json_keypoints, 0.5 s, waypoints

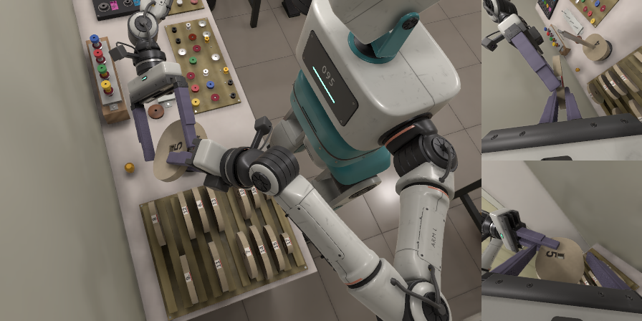R 511 7 361, 12 93 -33, 61 -34 -72, 128. L 503 42 369, 46 -56 -69, -62 35 -70, 16. Base. Camera 553 338 1057, -23 -33 -92, -92 39 8
{"right": {"points": [495.8, -105.5, 400.6, 465.4, 31.5, 413.8, 556.0, -18.2, 307.8]}, "left": {"points": [448.6, 109.2, 451.9, 492.3, 48.2, 356.6, 514.4, 35.7, 381.4]}, "base": [0.0, 0.0, 0.000]}

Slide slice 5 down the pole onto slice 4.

{"right": {"points": [495.4, -105.8, 401.5, 472.0, 27.9, 406.2, 549.3, -15.8, 315.4]}, "left": {"points": [448.6, 109.4, 451.9, 493.8, 47.4, 358.3, 512.9, 36.6, 379.8]}, "base": [-0.1, -0.1, 0.000]}
